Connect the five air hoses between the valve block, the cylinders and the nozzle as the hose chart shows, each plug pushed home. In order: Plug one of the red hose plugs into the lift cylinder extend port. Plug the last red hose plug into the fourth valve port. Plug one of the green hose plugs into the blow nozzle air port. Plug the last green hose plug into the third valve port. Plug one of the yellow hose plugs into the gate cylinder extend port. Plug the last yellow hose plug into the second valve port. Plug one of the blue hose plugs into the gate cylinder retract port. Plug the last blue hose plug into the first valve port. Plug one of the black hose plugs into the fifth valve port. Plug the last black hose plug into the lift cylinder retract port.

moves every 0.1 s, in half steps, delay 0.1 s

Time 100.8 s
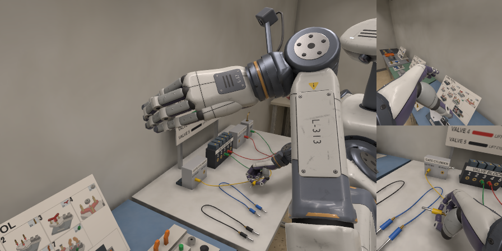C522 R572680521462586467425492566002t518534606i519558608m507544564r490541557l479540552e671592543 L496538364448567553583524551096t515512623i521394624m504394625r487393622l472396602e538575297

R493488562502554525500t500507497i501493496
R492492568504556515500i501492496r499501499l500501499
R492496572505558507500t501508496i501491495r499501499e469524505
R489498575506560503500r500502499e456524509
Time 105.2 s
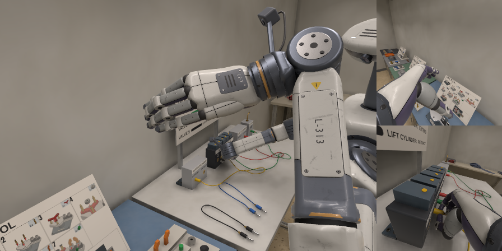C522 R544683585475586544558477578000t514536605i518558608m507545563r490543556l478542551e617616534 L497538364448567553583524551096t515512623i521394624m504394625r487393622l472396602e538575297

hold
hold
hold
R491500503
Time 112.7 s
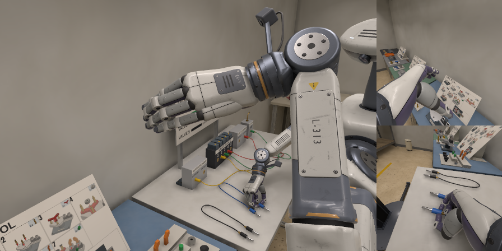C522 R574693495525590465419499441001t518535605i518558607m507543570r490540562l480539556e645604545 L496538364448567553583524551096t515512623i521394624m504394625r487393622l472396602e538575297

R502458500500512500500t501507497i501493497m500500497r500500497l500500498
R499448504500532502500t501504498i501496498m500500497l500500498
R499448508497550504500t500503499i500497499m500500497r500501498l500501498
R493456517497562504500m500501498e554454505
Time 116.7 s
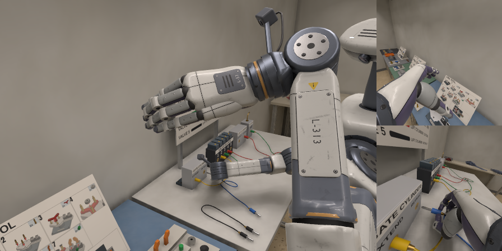C522 R530683540476587544560478577002t519534606i519558608m507545563r490543556l478542551e608642505 L496538365448567553583524551096t515512623i521394624m504394625r487393622l472396602e538575297

R487498504
R489500506
R490500509
R491500507
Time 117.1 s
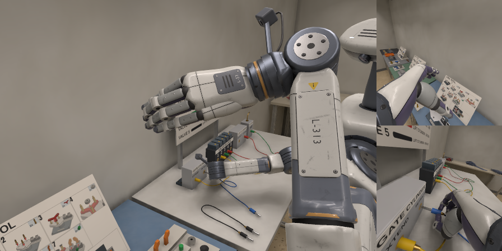C522 R527683541476587544560478577002t519534606i519558608m507545563r490543557l478542552e606641505 L496538364448567553583524551096t515512623i521394624m504394625r487393622l472396602e538575297

R491500507
R491500505
hold
hold
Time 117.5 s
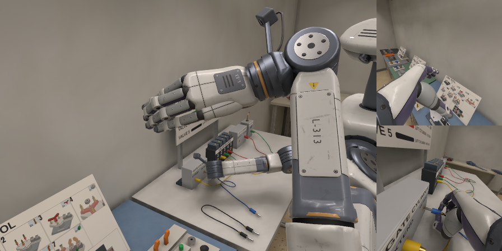C522 R525683542476587543560478577002t519534606i519558608m507545563r490543557l478542552e604640504 L496538364448567553583524551096t515512623i521394624m504394625r487393622l472396602e538575297

hold
R500500502
R497500504t500507497i501493496m500500501
R493500505t501510495i502490494
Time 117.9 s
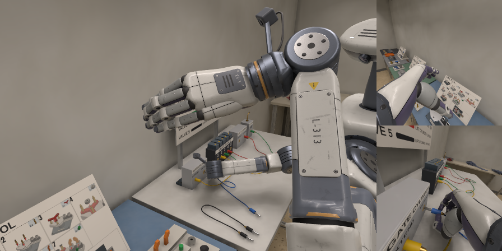C522 R525683542476587544560478577002t519534606i519558608m507545563r490543557l478542552e604640504 L496538364448567553583524551096t515512623i521394624m504394625r487393622l472396602e538575297

R489500506t501511495m499500500
R487498506m500500499r500500499
R484498509t502513494i502488494l500500499
R480500511t503515493i502486492
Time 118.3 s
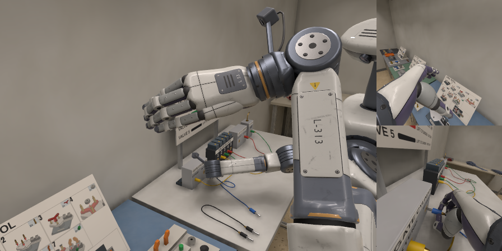C522 R524683543476587544560478577001t518535606i520558607m506545563r490543557l478542552e602639504 L496538364448567553583524551096t515512623i521394624m504394625r487393622l472396602e538575297

R478500510t502517490i500483489
R474498510t504519489i499481486
R473498514t506520488i503479485
R469498517t508521488
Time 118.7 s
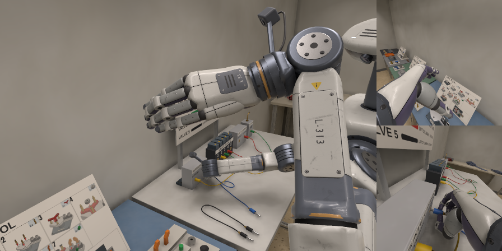C522 R521683544477587544560477577000t514536605i519558608m507545563r490543556l478542551e599637503 L497538364448567553583524551096t515512623i521394624m504394625r487393622l472396602e538575297

R469500517t506521488
R478500510
hold
hold
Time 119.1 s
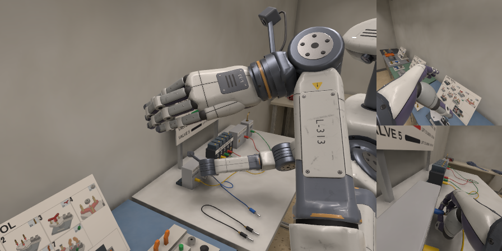C522 R519683546477587544560477577000t513536605i518558608m507545563r490543556l478542551e596635502 L497538364448567553583524551096t515512623i521394624m504394625r487393622l472396602e538575297

hold
R494500501
R505500495
R507502495
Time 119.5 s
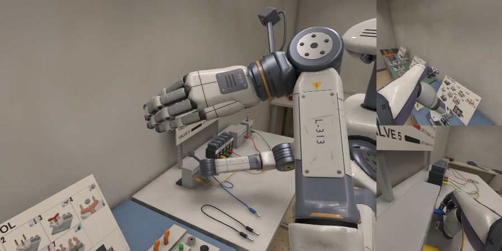C522 R519683546476587544560478577000t514536605i518558608m507545563r490543556l478542551e597636502 L497538364448567553583524551096t515512623i521394624m504394625r487393622l472396602e538575297

hold
R503500494
hold
R500500500
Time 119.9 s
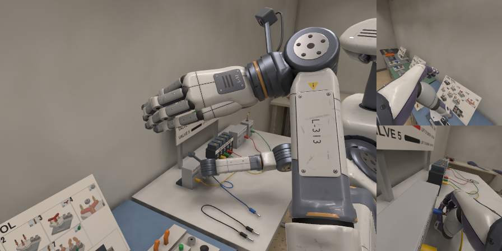C522 R520683545476587543560478577000t515536606i518558608m507545563r490543556l478542551e598637503 L496538364448567553583524551096t515512623i521394624m504394625r487393622l472396602e538575297

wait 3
Rt504518489i504482488
Rt502508496i502492496
R500500498t500499500i500501500
Rt500497501i499502500
R500502498t500495501i499504500
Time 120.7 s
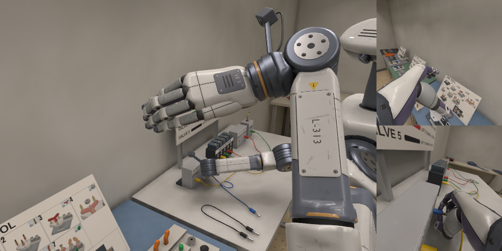C522 R520683545476587543560478577001t515535606i519559608m507545563r490543556l478542551e598637503 L496538364448567553583524551096t515512623i521394624m504394625r487393622l472396602e538575297

hold
Rt500498499i500502499
Ri500502499m500500502r500499501l500499501
Rt502500500m500499505r500497503
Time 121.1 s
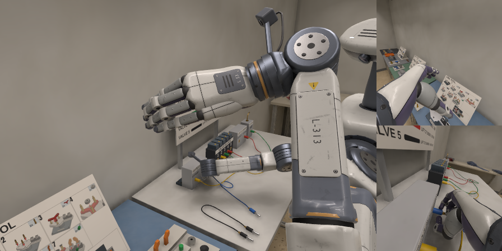C522 R520683545476587543560478577008t515531606i518563608m507545563r490543556l478542551e598637503 L496538365448567553583524551096t515512623i521394624m504394625r487393622l472396602e538575297

R500498500t502499501m500500506r500498506l501498505
R500496500m500500506l501499504
R502480498m499500505r500500503
R509458495500498500500t501500500m499499504r500500502l501499503
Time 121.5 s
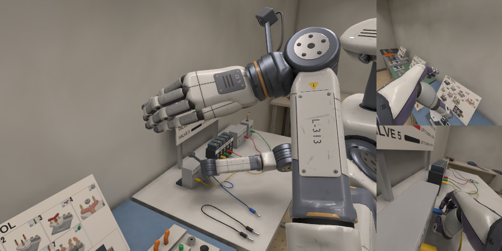C522 R520683545476587543560478577009t517530606i518564607m507544569r490540561l478539555e598637503 L496538364448567553583524551096t515512623i521394624m504394625r487393622l472396602e538575297

R515442493498484500500m500499503r500500502
R522438492496466499500r500500502l501499503
R533448487492450499500r500500502e590504564
R540460482489442496500r500500502e602498568
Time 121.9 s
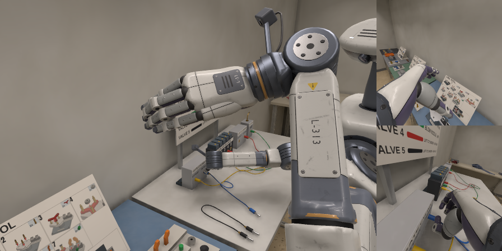C522 R522672543471588539550479584009t517530606i518564607m506543574r490540564l479538558e606638509 L496538364448567553583524551096t515512623i521394624m504394625r487393622l472396602e538575297

R543478473487438492500l500501501e601492560
R542492467486438487500
R539500462486440489500
R538504458489438494500
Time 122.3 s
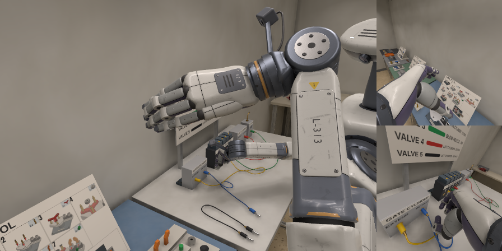C522 R531666537464592516507485599009t518530606i518564607m506543574r490540566l479539559e627637522 L496538365448567553583524551096t515512623i521394624m504394625r487393622l472396602e538575297

R536508455490436496500
R536508455492436499500e583460539
R532508455492438501500e575452537
R530508454490438498500
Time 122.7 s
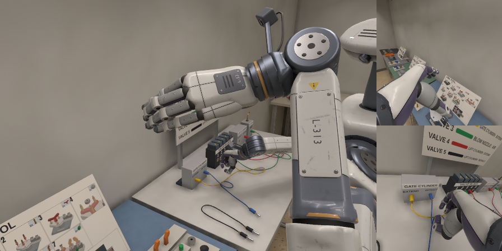C522 R539667527465594494462492592009t518530606i518564607m506543574r490540566l479539559e645631530 L496538364448567553583524551096t515512623i521394624m504394625r487393622l472396602e538575297

R530510452490438498500
R530510452492436499500
R529512452492436497500
R526510454494436497500
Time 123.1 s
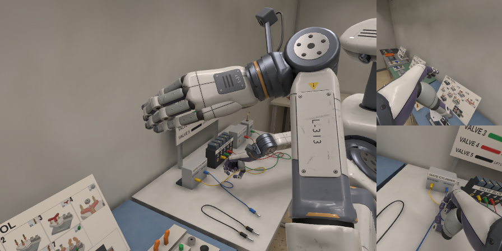C522 R546669515475593474425498566009t518530606i518564607m506543574r490540566l479539559e657621536 L496538364448567553583524551096t515512623i521394624m504394625r487393622l472396602e538575297

R526512454494436497500
R527514452495438495500
R527516450490438500500
R527518450485440506500
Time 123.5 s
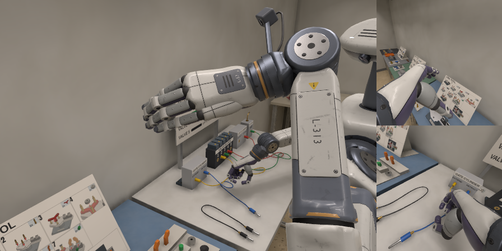C522 R553672504493593463403502524009t518530606i518564607m506543574r490540566l479539559e659612540 L496538365448567553583524551096t515512623i521394624m504394625r487393622l472396602e538575297

R526524456485442506500
R524530457487440504500
R513536470490444500500
R503540484494452497500
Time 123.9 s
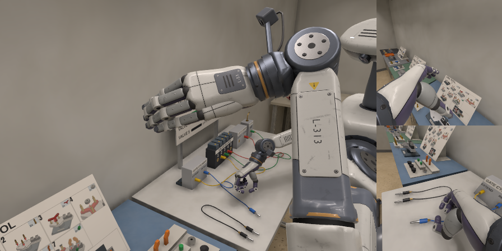C522 R559677494509589454402499480009t518530606i518564607m506543574r490540566l479539559e655612541 L496538364448567553583524551096t515512623i521394624m504394625r487393622l472396602e538575297

R499538494498464498500
R498530498500478498500
R500518500500488500500
hold
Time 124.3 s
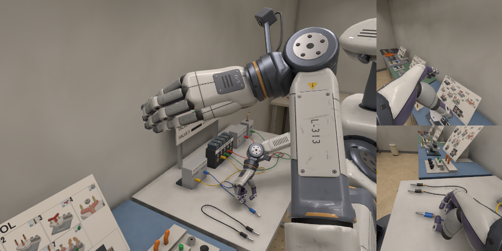C522 R560684491522587456411500454009t518530606i518564607m506543574r490540566l479539559e647618538 L496538365448567553583524551096t515512623i521394624m504394625r487393622l472396602e538575297

hold
hold
R510522479506494501500
R521540463511488504500
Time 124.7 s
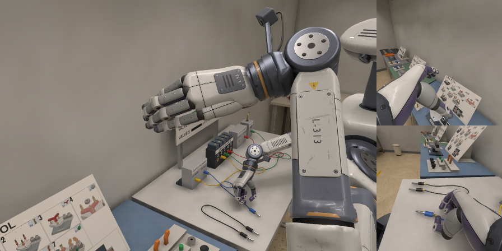C522 R560685491523587457412499452009t518530606i518564607m506543574r490540566l479539559e646619538 L496538365448567553583524551096t515512623i521394624m504394625r487393622l472396602e538575297

R518540469510490504500
R506526489t500505500i500496500
R500516498
R500508502i500496500
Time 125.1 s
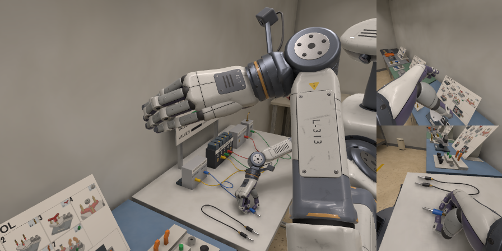C522 R563693486523590463415501447005t518532606i518562607m506543574r490540566l479539559e646622536 L496538364448567553583524551096t515512623i521394624m504394625r487393622l472396602e538575297

Ri500496500
Rt499498500i500499500
Rt500502498i501496498m500500498r500500498l500500498
Rt500506496i501493496m500500497r500500497
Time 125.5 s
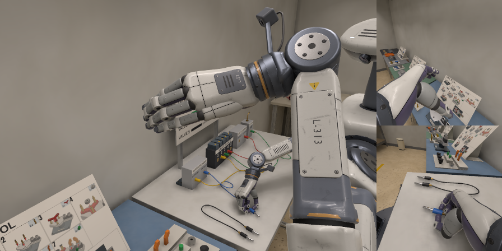C522 R563693486523590463415500448003t518533606i518560607m507543574r490540566l479539559e646622536 L496538364448567553583524551096t515512623i521394624m504394625r487393622l472396602e538575297

Rm500500497l501500497
Rt500508497i501493498m500500497r500500497
R500500500i501493498m500500497r500500497l501501498
R502480500500504500500m500500497r500500497l500500498
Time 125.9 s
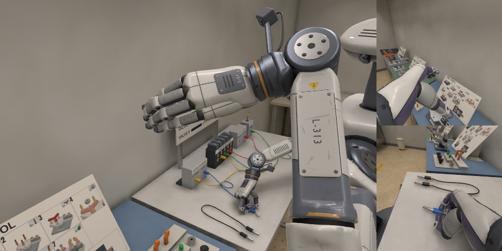C522 R563693486523590463415500448001t518535605i518558606m507543570r490540562l479539556e646622536 L496538364448567553583524551096t515512623i521394624m504394625r487393622l472396602e538575297

R502456502500510500500t500509497i501492497m500500497r500500497l500500498e515472517
R500440510500530502500t501506498i501495498m500500497l500500498
R503438521502550502500t501503499i501497499m500500497r500501497l500501498
R505448541504560501500m500500497l500501498
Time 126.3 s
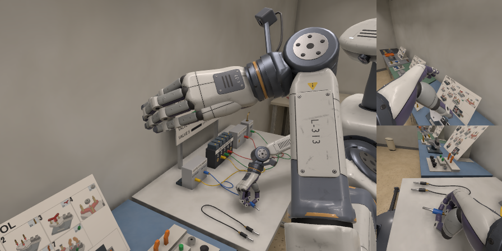C522 R563684488516590460408500462001t518535606i518558607m507543566r491540559l479540554e650617539 L496538365448567553583524551096t515512623i521394624m504394625r487393622l472396602e538575297

R502464559508560499500t500504498m500501498
R498480569513560494500t500505497i500495497r499501499l500501499
R496488572515562493500t500506497i500494497m500501499
R495494574511562496500t501507497i501493497r499501499l500501499
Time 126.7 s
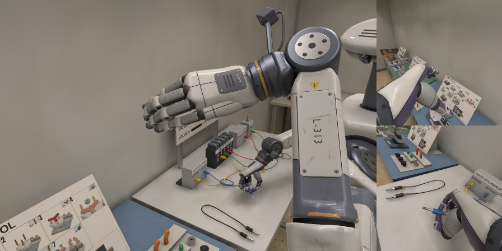C522 R563677501501593464400503505002t518534606i518558607m507544564r490541557l479541552e661608541 L496538364448567553583524551096t515512623i521394624m504394625r487393622l472396602e538575297

R500496573506564501500t501508496r500502499
R502498573504566503500t501509496i501492496
R500500573503566505500
R498500573505564505500t501510496
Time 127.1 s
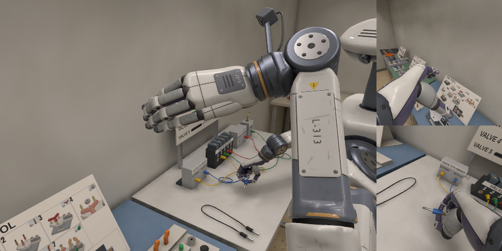C522 R562676516485595471413502550001t518535606i518558607m507545563r490543556l478542551e668609539 L496538364448567553583524551096t515512623i521394624m504394625r487393622l472396602e538575297

R498502573505564505500
R498502571506564503500
R498504569506566503500
R496504568508566501500e470542485
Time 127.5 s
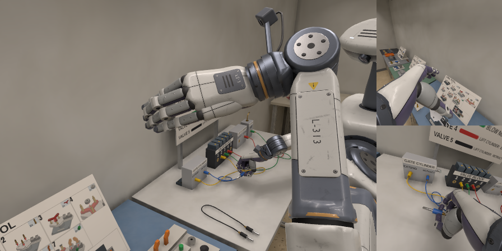C522 R561675532471595485446497584001t518535606i518558608m507545563r490543556l478542551e669614536 L496538364448567553583524551096t515512623i521394624m504394625r487393622l472396602e538575297

R496504568508564501500
R494504568510564504500
R493506564509564506500
R491506563513564508500
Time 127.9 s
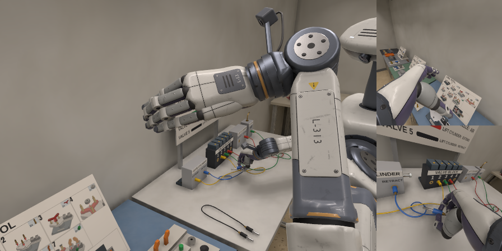C522 R560676548465594505490490599001t518535606i518558608m507545563r490543556l478542551e663623532 L496538365448567553583524551096t515512623i521394624m504394625r487393622l472396602e538575297

R490510561515562509500e435548475
R482514560515562509500e420544472
R474518556513560506500e404542467
R466524543510552502500e398532466
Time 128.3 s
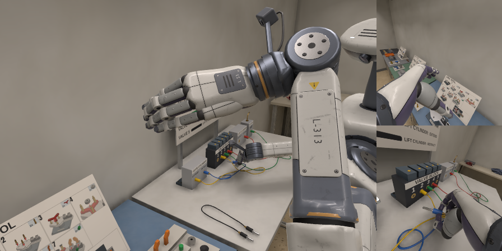C522 R557677562467589530535482592001t518535606i518558608m507545563r490543556l478542551e649633527 L496538364448567553583524551096t515512623i521394624m504394625r487393622l472396602e538575297

R462528530506544499500e400522469
R464526520502526498500
R471520515
R486512510500502498500
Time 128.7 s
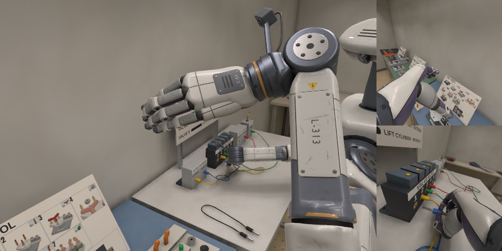C522 R550682569475588541557479579001t518535606i518558608m507545563r490543556l478542551e631638521 L496538364448567553583524551096t515512623i521394624m504394625r487393622l472396602e538575297

Rt502508496
Rt502505498i501495498
R498500498t501504498i501496498
hold
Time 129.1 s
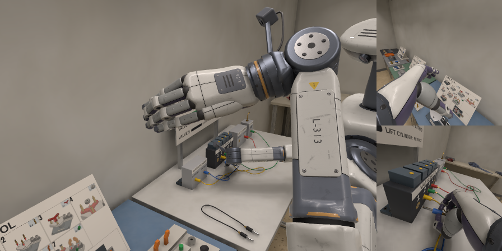C522 R549683570476588541557478579002t519535607i518558608m507545563r490543556l478542551e628638520 L496538365448567553583524551096t515512623i521394624m504394625r487393622l472396602e538575297

hold
hold
R498500500
hold
hold
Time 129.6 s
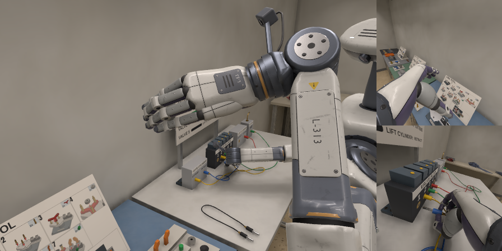C522 R548683570476588541557478579002t518534607i519558608m507545563r490543556l478542551e627638520 L496538365448567553583524551096t515512623i521394624m504394625r487393622l472396602e538575297

hold
R497500504502500502500
R493498505503500505500
R491498507
R491498507
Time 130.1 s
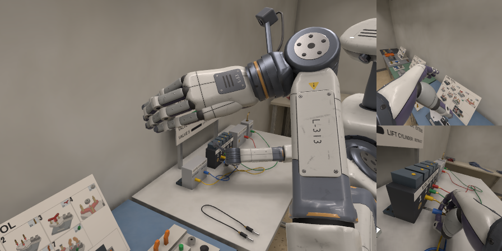C522 R547683571474587542557478579002t518534607i519558608m507545563r490543556l478542551e627638520 L496538364448567553583524551096t515512623i521394624m504394625r487393622l472396602e538575297

R491498507
R491498507
R490500509
R491500507
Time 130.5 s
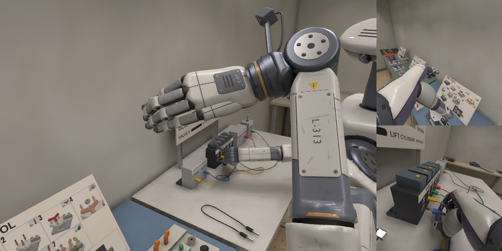C522 R545683572475587543558478579002t518534607i519558608m507545563r490543556l478542551e625638520 L496538364448567553583524551096t515512623i521394624m504394625r487393622l472396602e538575297

hold
hold
R500500500
hold
hold
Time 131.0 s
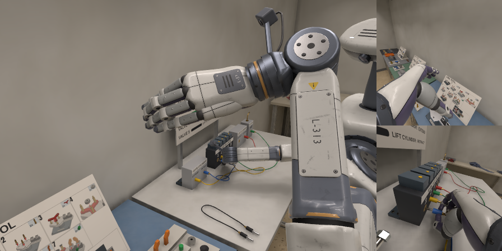C522 R544683573475587543558478579002t518534607i519558608m507545563r490543556l478542551e624638519 L496538364448567553583524551096t515512623i521394624m504394625r487393622l472396602e538575297

hold
R498500502t501507496i501493497m500500501r500499501l500500501
R495500503t502511494i502490495
R493500503
R491500505t501511495m500500499r500501499
R486500508t501512494i501489494l500500499
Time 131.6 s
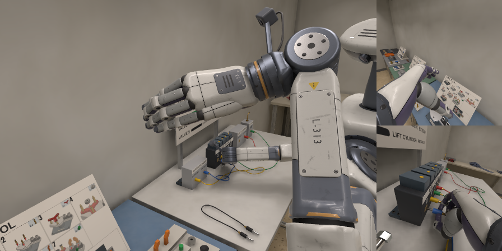C522 R544683573475587543558478579001t519535606i519558608m507545564r490542557l478542552e623637519 L496538364448567553583524551096t515512623i521394624m504394625r487393622l472396602e538575297

R482498509t502514493i502487493
R478498508t503516491i503485491
R478502510t503518489i503484490
R474500512t504520488i504482488
